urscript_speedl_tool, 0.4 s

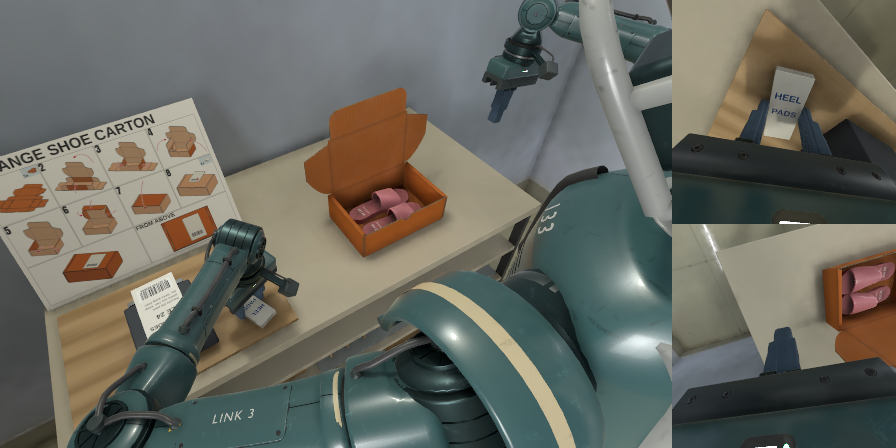R 321 501 766, -15 98 -9, -85 -18 -49, 0. L -196 672 422, -15 98 10, -59 -1 -81, 39. Base. Camera 696, -3 73 68, 100 4 0

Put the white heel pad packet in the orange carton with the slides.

speedl(in_tool([0.000, 0.000, 0.000, 0.00, 0.00, 0.00]), a=5) # right
rq_move(255) # right
speedl(in_tool([-0.008, -0.011, -0.080, 0.00, 0.00, 0.00]), a=5) # left
rq_move(171) # left
set_base([0.000, 0.000, 0.000])
